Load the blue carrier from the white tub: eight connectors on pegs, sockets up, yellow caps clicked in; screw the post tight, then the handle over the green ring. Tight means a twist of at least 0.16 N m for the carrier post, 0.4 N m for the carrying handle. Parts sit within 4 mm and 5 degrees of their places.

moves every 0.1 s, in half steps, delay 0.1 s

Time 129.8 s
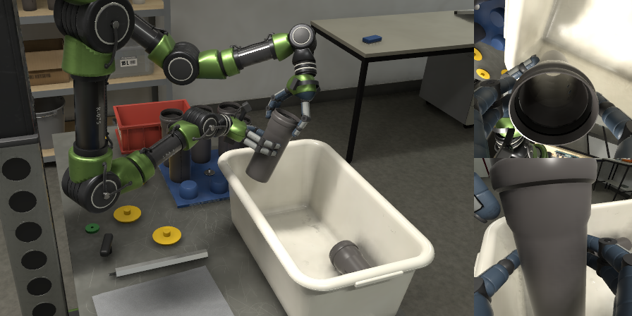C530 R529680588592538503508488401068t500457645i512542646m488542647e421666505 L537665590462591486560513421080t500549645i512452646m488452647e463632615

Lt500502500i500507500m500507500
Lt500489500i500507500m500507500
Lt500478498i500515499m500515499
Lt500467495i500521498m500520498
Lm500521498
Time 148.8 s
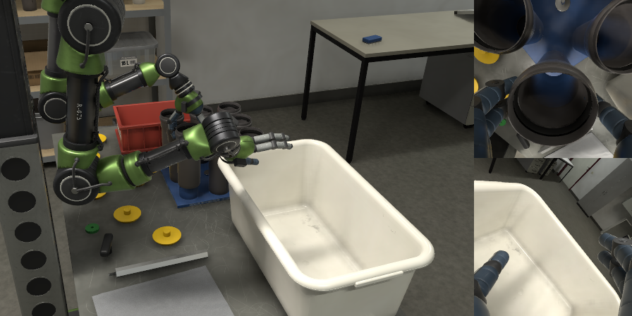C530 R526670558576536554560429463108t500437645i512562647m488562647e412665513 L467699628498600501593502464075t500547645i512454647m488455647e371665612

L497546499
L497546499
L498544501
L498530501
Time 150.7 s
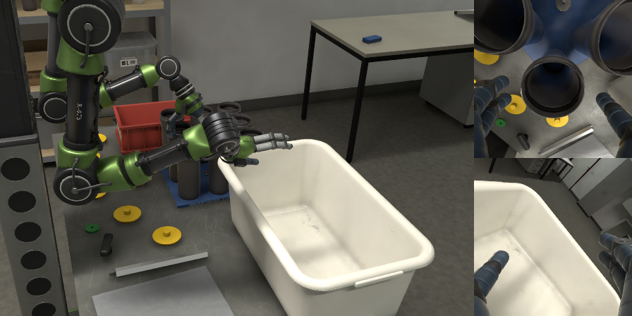C530 R525670558576536554560429463108t500437645i512562647m488562647e412665513 L467698628498600501593502464104t500562645i512440647m488441647e371665612

hold
hold
hold
hold
R477510502497500510500t500505500i500496500m500496500 L490490523500492500500t500495500i500503500m500503500
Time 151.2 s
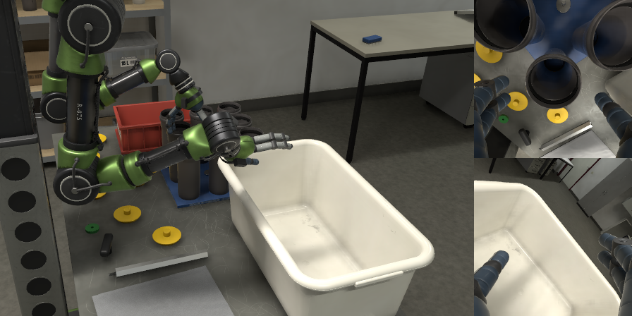C530 R526670558576536554560429463108t500437645i512562647m488562647e412665513 L466694628498600501593503464103t500560645i512440647m488441647e372665613

R453520507492500518500t500513500i500488500m500488500 L476482548500482500500t500489500i500511500m500511500
R423534512486500531500m500488500 L459476582500470500500t500494500i500511500
R401542515482502537500t500501500i500499500m500499500 L444478605500462500500t500494500i500504500m500504500
R386550516480502544500t500508500i500494500m500494500 L432482623501456502500t500499500
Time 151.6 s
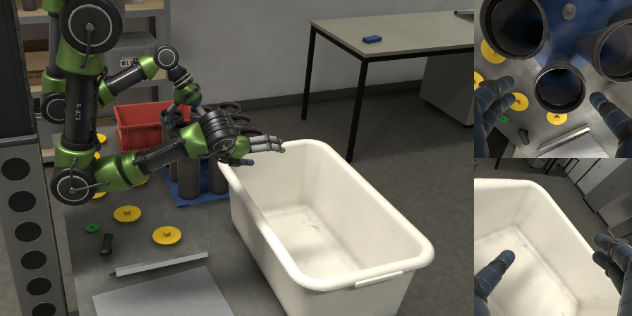C530 R520673559573544553565433465089t500447645i512553647m488553647e410665512 L464692634498600501596502471087t500552645i512448647m488449647e372665611

R378554517479502545500t500503500i500497500m500496500 L425488629501454502500t500492500i500503500m500503500
R375560516477502547500t500509500i500493500m500493500 L419492630501452502500t500498501i500503500m500503500
R375564514476502548500t500519499i500485500m500485500 L413494626503452501500t500493500i500505500m500504500
R376572511475502546500t500499500i500499500m500499500 L405496620503452501500t500502500i500501500m500501500
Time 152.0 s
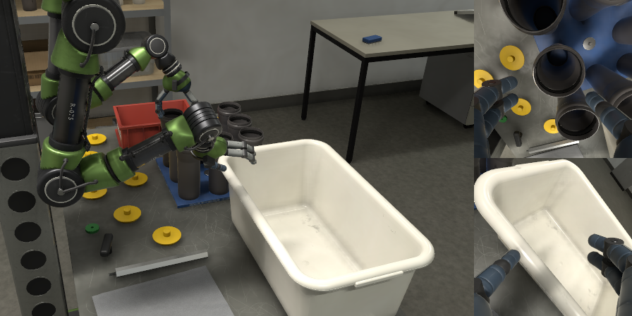C530 R501682561561565546579447471080t500452645i512549647m488549647e403663506 L453690654497600499600502495080t500548645i512451647m488451647e374665605

R378578512475502546500 L398500614503452501500
R388588515474502544500 L388506605502452499500t500503500
R396600521474504544500 L382514595504452499500
R409610526473504542500 L376530580504454499500
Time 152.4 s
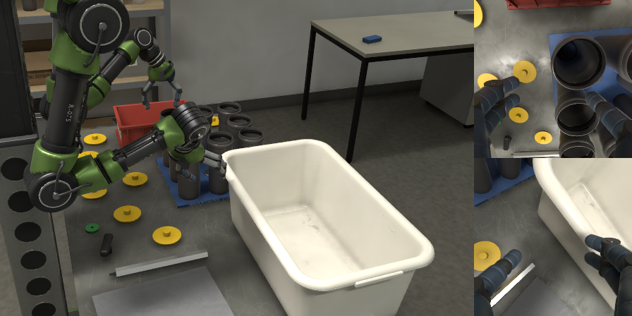C530 R480697564540586533591467476078t500452645i512547647m488547647e402661497 L436690675499600499597502525080t500549646i512452647m488452647e381665600

R420618531473506540500 L373546566502454499500
R427622532474506538500 L371562550502454499500
R429624534473506536500 L370572535503454501500
R432624535474506533500 L369578521504454500500
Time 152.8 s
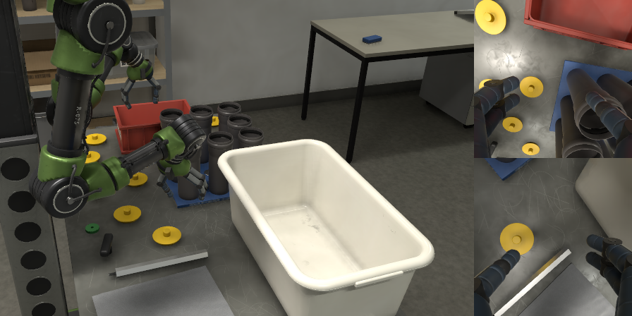C530 R468713568523595519595482476079t500451645i512548647m488547647e408663495 L418696684500600499589500545080t500549646i512452647m488452647e385664596

R436620533475506531500 L368580508505454502500
R442604529478506528500 L370582503505452502500
R453582522483504524500 L373586498503454503500
R470552516489502515500 L379594497503454501500
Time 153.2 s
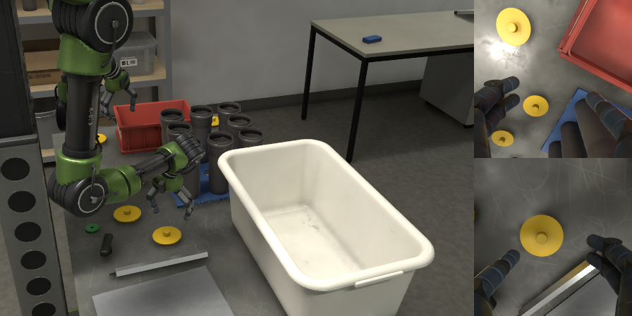C530 R457733573507600505597495475080t500451645i512548647m488548647e417665499 L398708687501600501575499566080t500549646i512452647m488452647e393663590

L387604496501458502500
R494508502 L396612497499460503500
L408614499499462503500
L422602498499468503500
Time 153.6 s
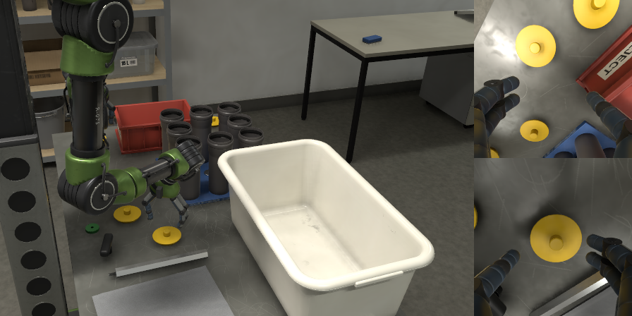C530 R453740575500600500597500474080t500451645i512548647m488548647e420666502 L380724687501600501557498582080t500549646i512452647m488452647e400663592

L439584498499474503500
L463554497
L480528499
L493510498
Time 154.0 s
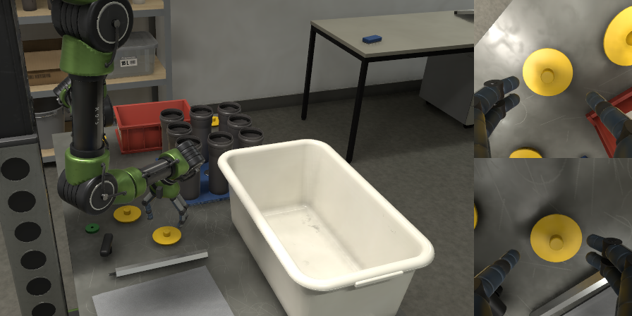C530 R453740575500600500597500474080t500451645i512548647m488548647e420666502 L369739687500600500543500590080t500549646i512452647m488452647e401664597

hold
hold
hold
hold
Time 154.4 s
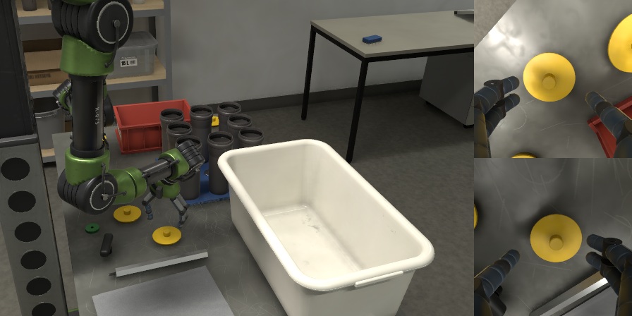C530 R453740574500600500597500474080t500451645i512548647m488548647e420666502 L368739687500600500543500590080t500549646i512452647m488452647e401664597

hold
R502500499
hold
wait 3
R499514496t500509500i500492500m500492500 L497514499t500492500i500508500m500508500
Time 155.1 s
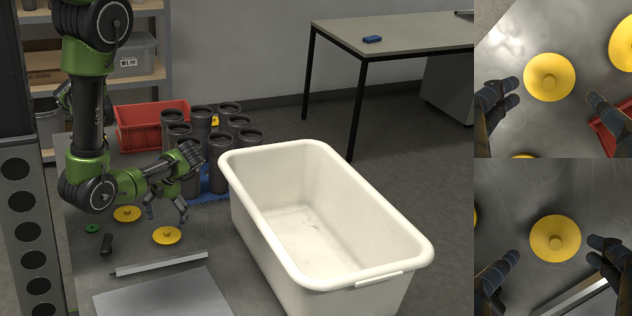C530 R454740574500600500597500474080t500451645i512548647m488548647e420666502 L368739687500600500543500590080t500549646i512452647m488452647e401664597

R500528494t500512500i500488500m500488500 L497528497t500488500i500511500m500511500
R499542492t500512500i500488500m500488500 L496542495t500488500i500512500m500511500
R501548491t500512500i500488500m500488500 L497548493t500488500i500512500m500512500
R500544494t500512500i500488500m500488500 L498544494t500488500i500512500m500512500
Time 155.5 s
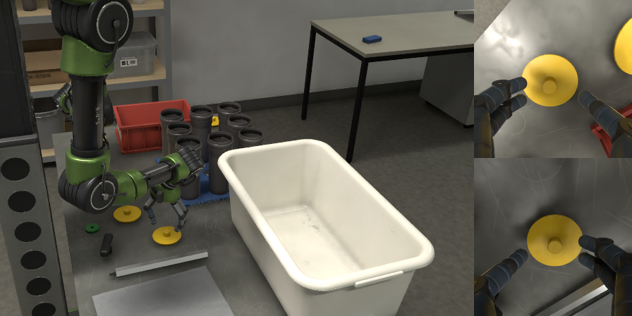C530 R454744574500600500597500474058t500462645i512537647m488537647e420666503 L368744687500600500543500590059t500538646i512462647m488462647e401664598

R500534496t500512500i500488500m500488500 L499534496t500488500i500512500m500512500
R499520498t500512500i500488500m500488500 L497520499t500488500i500513500m500513500
R499510498t500512500i500487500m500488500 Lt500487500i500513500m500513500
Rt500512500i500487500m500488500 Lt500488500i500513500m500513500
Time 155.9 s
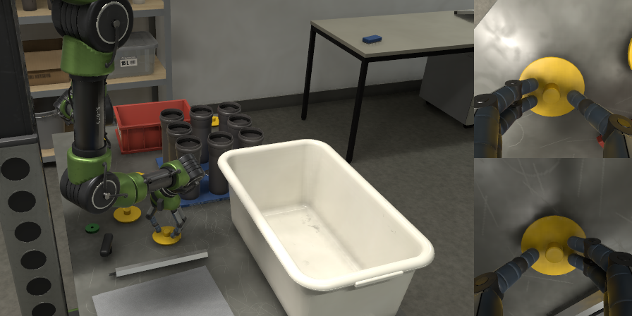C530 R454749573500600500597500474030t500476646i512524647m488523647e421666504 L368749686500600500543500590031t500524646i512476647m488476647e400665599

Rt500506498i500495498m500495498 Lt500496499i500504499m500504499
Rt500515494i500489496m500488496 Lt500488495i500510496m500510496
Rt500521488i500484492m500483492 Lt500496499i500504499m500504499
Rt500522489i500483493m500482493 Lt500488496i500509497m500510497
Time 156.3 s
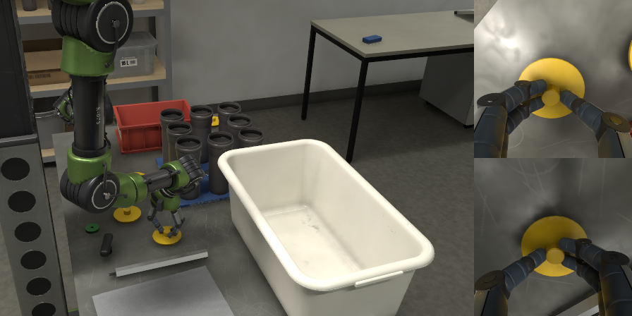C530 R454750573500600500597500474011t500486644i512514645m488516646e421666504 L368749686500600500543500590013t500515644i512486646m488484646e400665599

Ri500483493m500481492 Lt500481492i500515495m500517494
Rm500480492 Lt500476488i500519492m500521492
R499496498 L500496500t500479489i500517492m500519492
R499476498 L500476500t500481491i500515494m500517493
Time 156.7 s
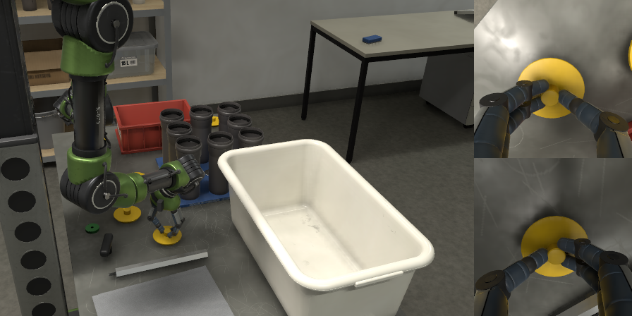C530 R454750573500600500597500474010t500487643i512514645m488515646e421666504 L368749686500600500543500590010t500513644i512487646m488485647e400665599

R500454500500502500500 L502450499t500483492i500514494m500516493
R505426509500504500500 L513420499500506500500t500484493i500513495m500515494
R512408519500508500500 L529400497500514500500t500485493
R521392533502512499500 L549386500498524501500i500512495m500514494
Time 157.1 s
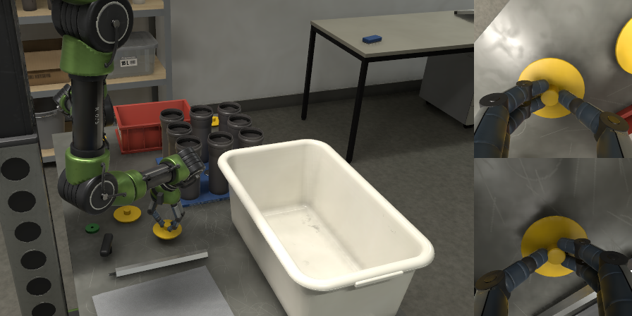C530 R454742574500600500596500473010t500487643i512513645m488515646e420666503 L369741686500600500544500590011t500513644i512487646m488485647e401664598

R530384544501518497500 L568382504498532501500t500486494
R536380555501520497500 L583386511497540499500m500514495
R541382561499522498500 L597394518499544498500
R543384567499524498500 L607408532500546496500
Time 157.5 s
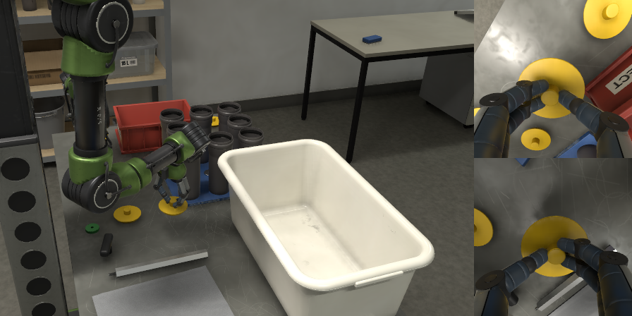C530 R459724581501600501593499464010t500487643i512513645m488515646e422666505 L379723687499600500559501581011t500514644i512487646m488485647e400663593

R544388571502524499500 L615420542500546496500
R548392574502524499500 L619432548500548496500
R551396577502524499500 L624440551500548496500
R553402582500524500500 L628444554500550496500
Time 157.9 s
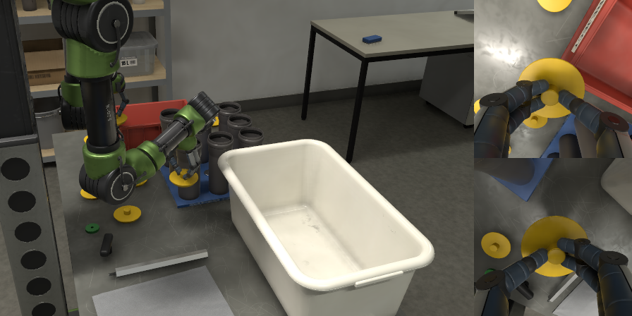C530 R466706592502600501588499452010t500487643i512513645m488515646e429667514 L397710694500600500577500563011t500514644i512487646m488485647e393664596

R553408589498522501500 L630446553500550496500
R554420597498520501500 L632446548501550497500
R557430604496518501500t500519491i500483492 L634446541501550497500
R558452613498518501500 L634444530502552499500
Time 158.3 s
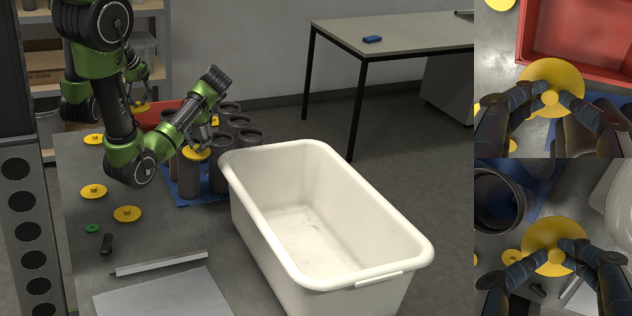C530 R476691609501600499581498441010t500487643i512513645m488515646e442664533 L420701703501600501593499537011t500514644i512487646m488485647e389667613

R560470616501518502500 L636442519501552497500
R560490616503518501500 L636444501502550499500
R559502610504518500500 L637448484499548498500
R554506595504516500500 L636456463500546500500t500487495m500513495
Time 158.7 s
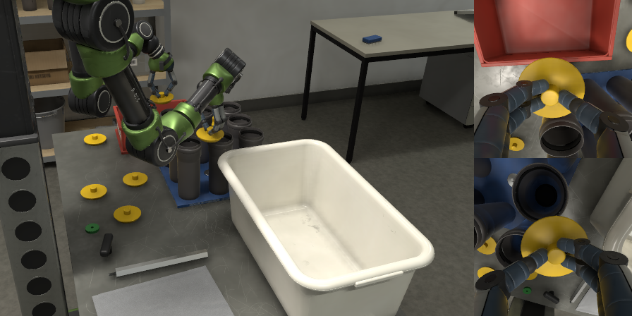C530 R485688626500600498575499434010t500487643i512513645m488515646e450659545 L439694705501600501599499513011t500514644i512487646m488485647e392667624

R544504575504514499500 L632464447500546500500
R526500546 L627474434498544501500
R512498521 L620484428497540499500
L603494433497534499500
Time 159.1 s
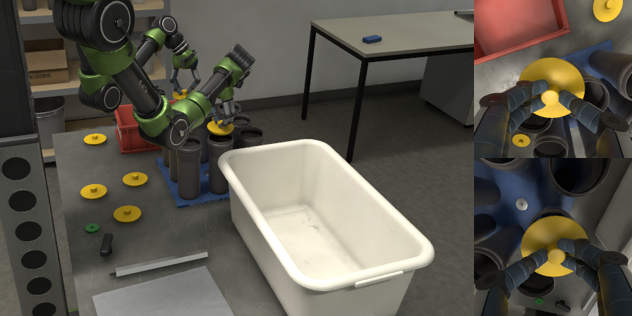C530 R491689638500600499570500429010t500487643i512513645m488515646e457653555 L460688697500600501599500488011t500514645i512487646m488485647e398666631

L581500443497526499500
L550502462
Rt500518492m500480491 L524502480500508500500
hold
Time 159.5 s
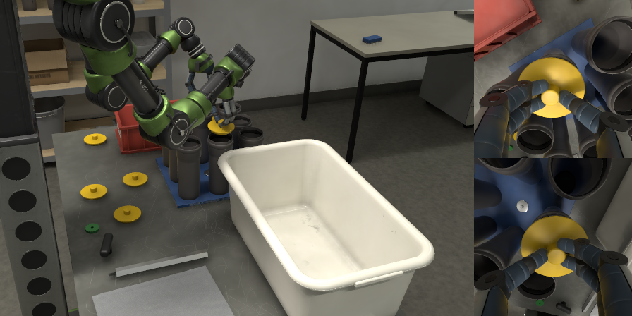C530 R492689638500600500570500429010t500487643i512513645m488515646e457653556 L473688689500600500597500475011t500514645i512487646m488485647e403665633

hold
L499498496499500498500
hold
Lt500488495i500511495
hold
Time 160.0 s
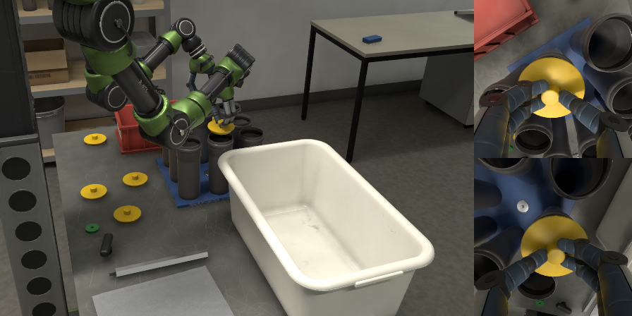C530 R492689638500600500570500429010t500487643i512513645m488515646e457653556 L474689688500600500597500474011t500514645i512487646m488485647e403665633

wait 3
R499498496
hold
hold
R497514499498500501500 L499516498500500504500
R496528501494500500500 L501534497498502507500
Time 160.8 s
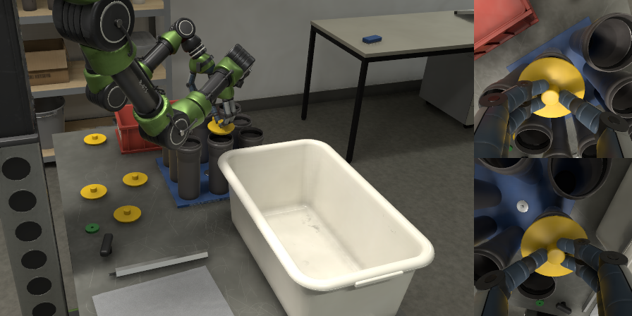C530 R492689638500600500570500429010t500487643i512513645m488515646e457653555 L474689688500600499597500474011t500514645i512487646m488485647e403665633

R497538503 L501546497
R497540503495500498500 L501546497
R498536501 L499540498501500502500
R497532497 L499534496t500487495i500512495
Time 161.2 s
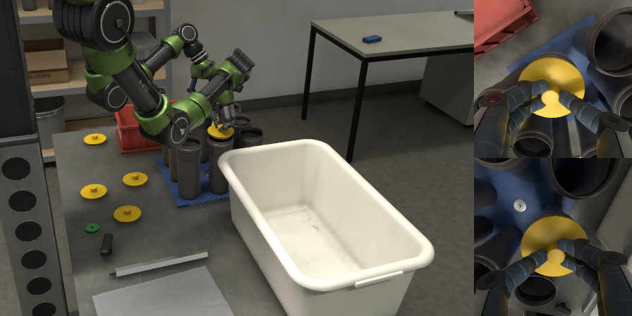C530 R491694639500600497570498429010t500487643i512513645m488515646e457652556 L474695689497600499596503473011t500514645i512487646m488485647e403665633

R499526496
R499524496 L497512497
R499518498 Li500513495m500514494
hold
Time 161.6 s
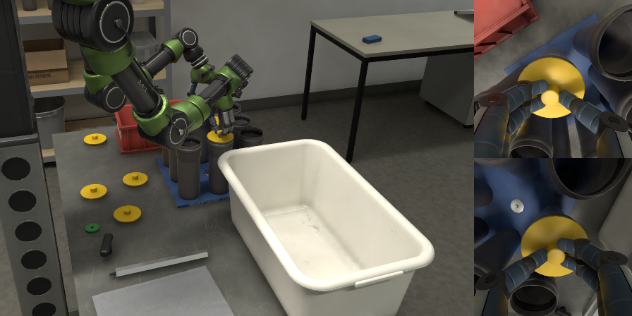C530 R491698638501600497570497429010t500487643i512513645m488515646e456653556 L474698688497600499596503474011t500514644i512487646m488485647e403665632

hold
hold
R499506498 L497504499
R499500498t500521490i500484494m500482493 L497498499t500486494i500514494
R499494498 L497494499
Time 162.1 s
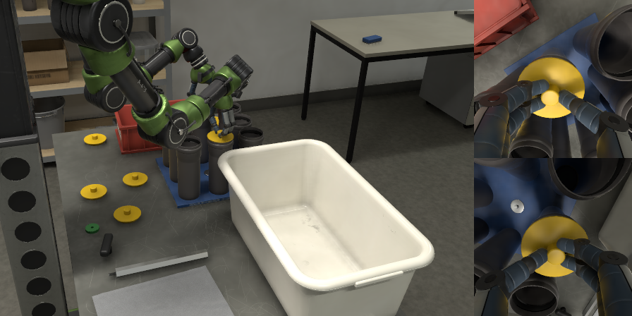C530 R491698639501600497570497429010t500487643i512513645m488515645e456653556 L474698688497600499596502474011t500514644i512487646m488485646e403665632

R499492498 L497492499
L497492497
R497492497
L498492494
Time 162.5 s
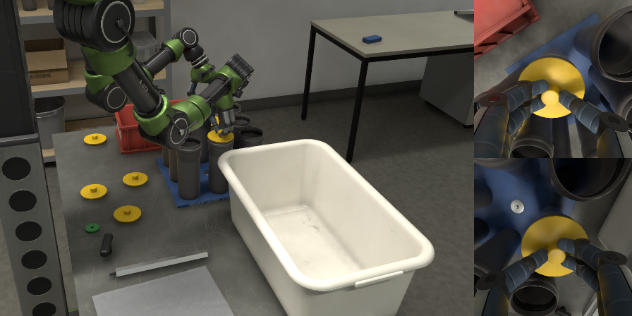C530 R491698639501600496570497429010t500487643i512513645m488515646e456653556 L474697689497600499596503474011t500514644i512487646m488485646e403665632

hold
hold
hold
hold
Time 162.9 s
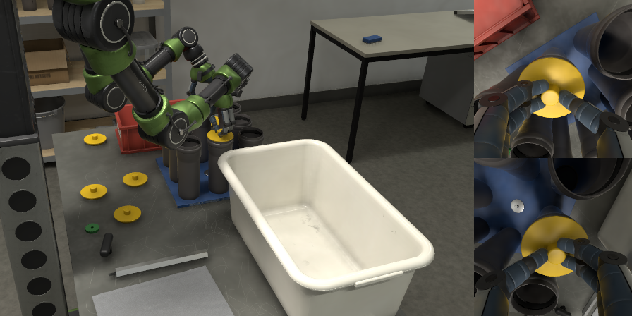C530 R491697639501600496570497429010t500487643i512513645m488515646e456653556 L474697688497600499596503474011t500514644i512487646m488485646e403665632

Rt500516493i500487495m500486494 Lt500489496i500511496m500511496
R499496496t500505498i500496499m500495499 L499496498t500496499i500504499m500504499
R499494496t500499500i500501500m500501500 L499494498t500501500i500499500m500499500
R499490496t500498500i500502500m500502500 L499490498t500502500i500498500m500498500
R499476496t500497500i500503500m500503500 L499474496t500503500i500497500m500497500
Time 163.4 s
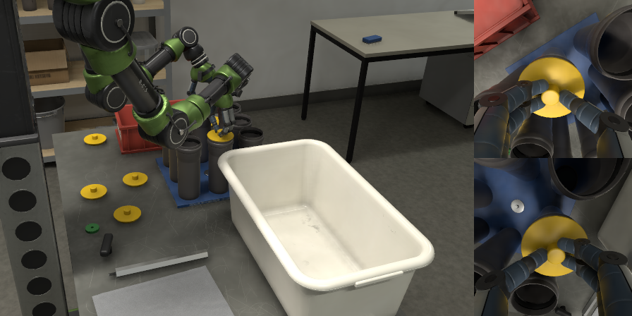C530 R491697639501600496570497429013t500485644i512514646m488516646e456653556 L474696689497600499596503474014t500515645i512486646m488484647e403665632

R492458490t500496500i500504500m500504500 L504454494t500504500i500496500m500496500
R471456464499500503500t500486501i500514500m500513500 L530438484502494499500t500513500i500487500m500488500
R444466434t500478501i500522501m500520500 L560432473502490499500t500520500i500480500m500481499
R423486405497500503500t500472501i500527501m500526500 L591446459500482500500t500526500i500474500m500475499
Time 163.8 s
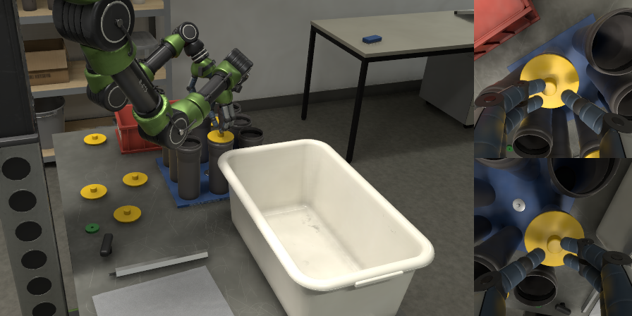C530 R489691636501600496570497429029t500477644i512522646m488524647e454655553 L476690688497600499597503475029t500523645i512478646m488477647e406664634

R413500392497500503500t500479501i500522501m500520500 L611464449502480499500t500522500i500478500m500478500
R410514389497500503500i500513500 L621484443502478499500i500485500m500486500
R410528389497500503500t500495500 L626498439501476497500
R411540391497502503500t500498500 L626508439501476497500
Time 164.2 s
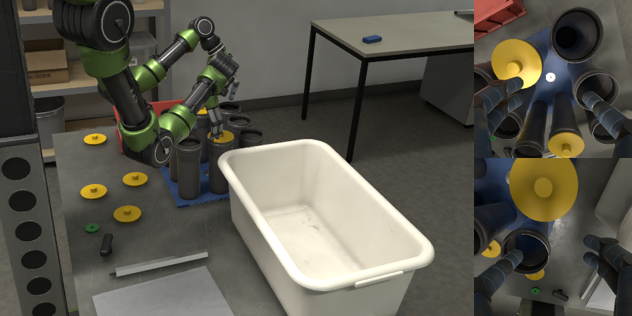C530 R478691622500600496570497429075t500453646i512546647m488546647e447661542 L491684681496600500599503484075t500547645i512455647m488454647e413662635

R414548394497502503500 L626514439502476495500
R418554392499504503500t500499500m500501500 L622518438503478497500
R420560393501506502500 L616520440504478494500
R424566392503510501500 L600518447502480495500
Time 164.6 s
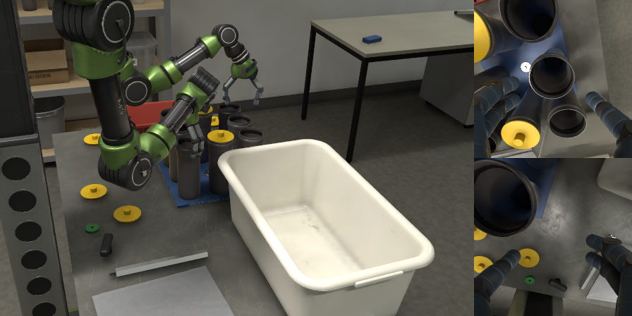C530 R464698605498600495569497428079t500451646i512547647m488547647e435666524 L511686672497600500600503497079t500549645i512452647m488453647e423659635

R429570394504514499500 L578514457502484495500
R435574397506516498500 L549508472
R439576401507518497500
R448568415507516497500
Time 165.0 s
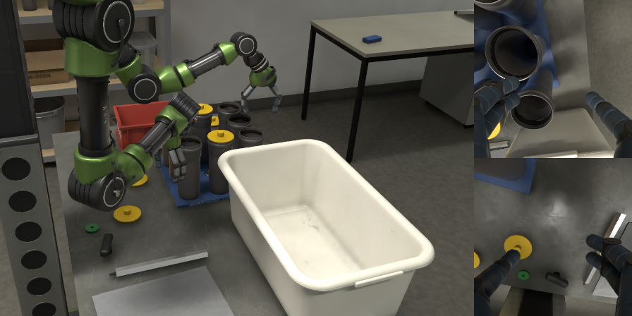C530 R453709589498600497565499424079t500451646i512547647m488548647e423666503 L525689665499600501600501507079t500549645i512452647m488452647e430656633

R461556432505514496500
R475534456503510497500
hold
hold
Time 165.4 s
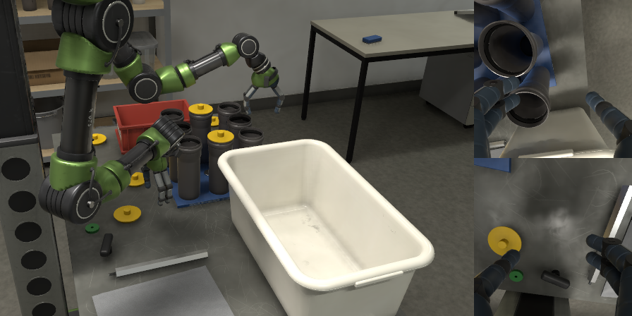C530 R446719576500600500558500418079t500451646i512547647m488548647e414661486 L526689664500600501600500507079t500549645i512452647m488452647e431656633

hold
hold
hold
hold
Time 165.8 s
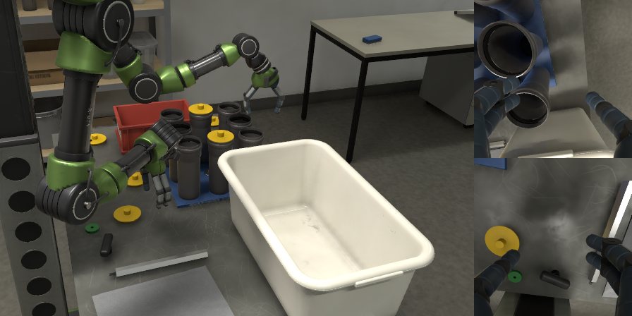C530 R445719576500600500557500418079t500451646i512547647m488548647e414661486 L526689664500600501600500507079t500549645i512452647m488452647e431656633

hold
R498500501
R499502503
hold
R498500501
hold
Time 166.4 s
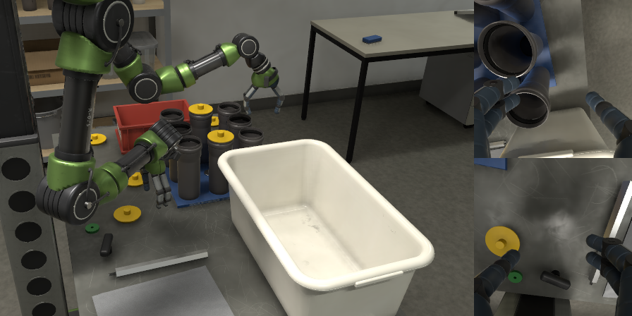C530 R445719576500600500557500418079t500451646i512547647m488548647e414661486 L527689664500600501600500507079t500549645i512452647m488452647e431656633

hold
B500502500
B500510500
B500521500
B500533499
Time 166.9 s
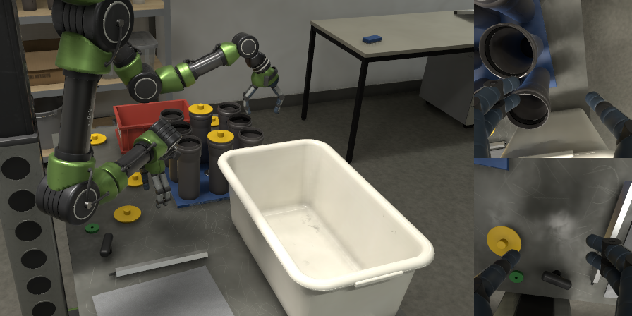C530 R445719578500600501557501418079t500451646i512547647m488548647e413661487 L526689666500600502600500507079t500549645i512452647m488452647e430656634

B500543499
B500552499
B500559499
B501564499
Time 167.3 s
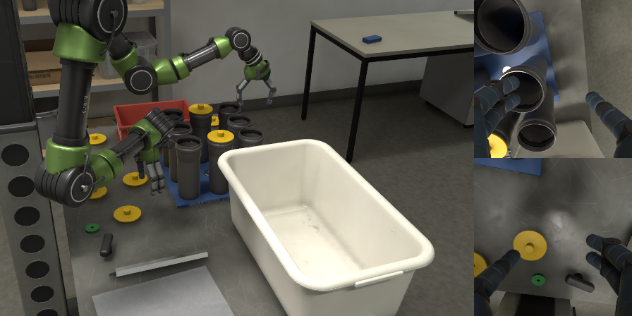C530 R438719596500600500557500418079t500451646i512547647m488548647e408661503 L519689683500600501600500507079t500549645i512452647m488452647e425656650

B501567499
B501568499
B500568499
B500566499
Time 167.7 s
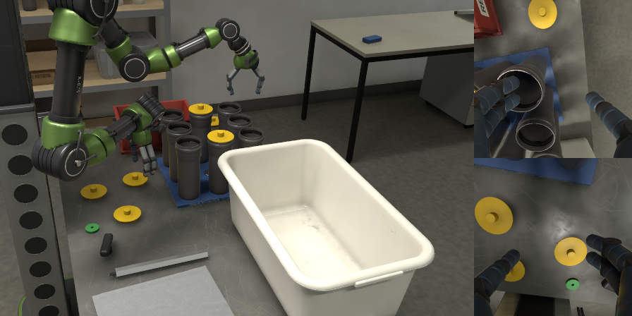C530 R427719625500600500557500418079t500451646i512547647m488548647e395661535 L509689712500600501600500506079t500549645i512452647m488452647e413656681

B500562499
B500555499
B500546499
B501537499
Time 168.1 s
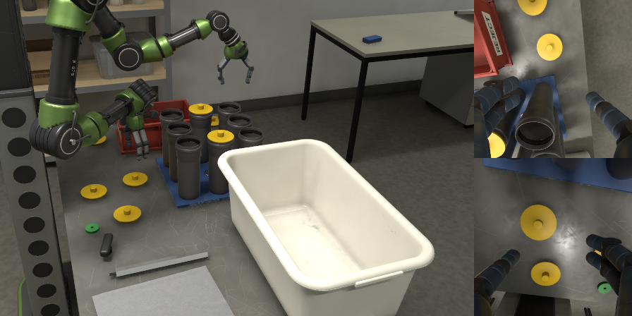C530 R420719645500600500557500418079t500451646i512547647m488548647e389661552 L502689732500600501600500506079t500549645i512452647m488452647e407656699

B501527499
B500515500
hold
hold
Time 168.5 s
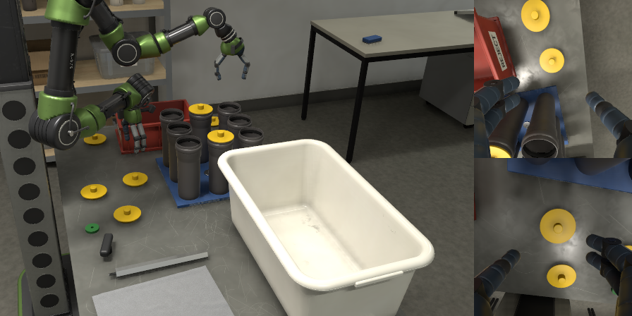C530 R417719654500600500556500417079t500451646i512547647m488548647e384661563 L499690741500600501600500506079t500549645i512452647m488452647e403656710

hold
hold
hold
L497500503
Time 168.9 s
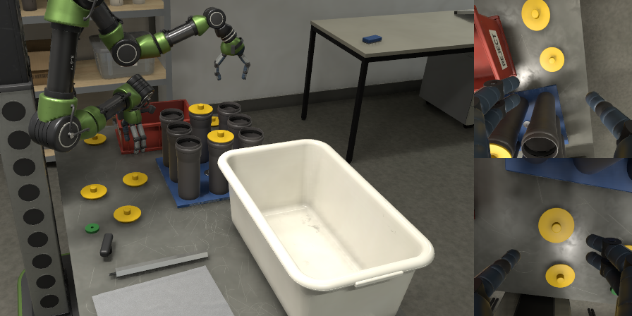C530 R417719652500600500556500417079t500451646i512547647m488548647e385661563 L499689739500600501600500506079t500549645i512452647m488452647e403656710

hold
hold
hold
R499522496500506500500 L499520498
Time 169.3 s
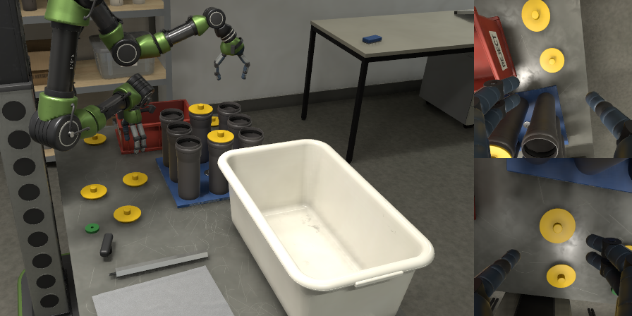C530 R417719653500600500556500417079t500451646i512547647m488548647e385661563 L499689740500600501600500506079t500549645i512452647m488452647e403656710

R499546496500512500500 L502544499
R500576494500518500500 L502576499
R500592494500522500500 L502598499
R501592491500522500500 L501614497498498501500
